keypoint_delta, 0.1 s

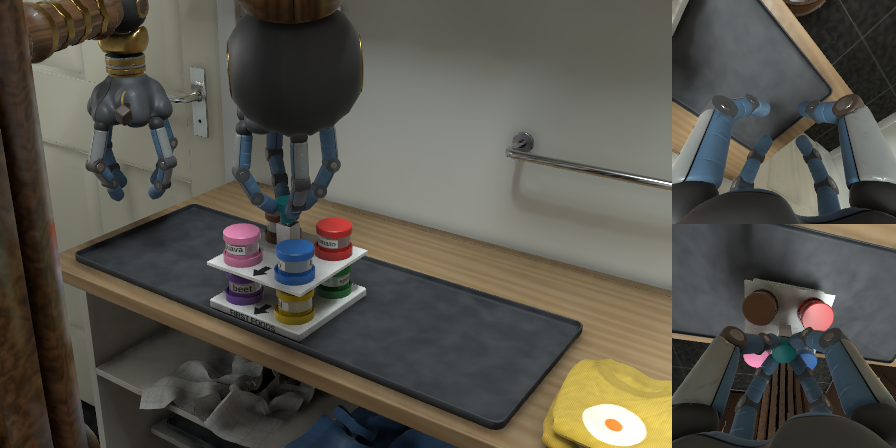R -64 405 1026, 0 100 -1, 33 -1 -94, 28, tips 0 -24 177, 24 0 177, 0 24 178, -24 0 177. L -320 448 1209, 0 100 0, -58 0 -82, 62, tips 0 41 179, 41 0 178, 0 -40 179, -40 0 178. Base. Camera 571, 0 39 92, 100 -1 0

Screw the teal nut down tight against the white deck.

R500500500505499486495500514t500505498i491501496m500490496r509500496 L500500500498500496503500504t500500500i499500500m500500500r501500500 B500500500
